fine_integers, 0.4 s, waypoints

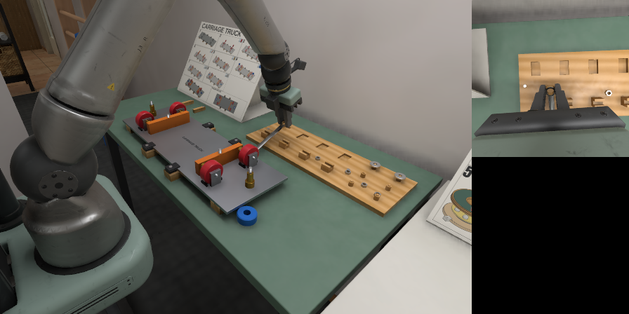R 633 53 40, 34 2 -94, 7 -100 0, 18. Base. Camera 27 -465 423, 53 65 -55, 78 -62 1
63325,5283,3952,-30811,-1114,-5441,1803,0,0,0

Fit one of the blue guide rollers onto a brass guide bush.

55300,5298,244,-31242,-1987,-1672,1055,0,0,0
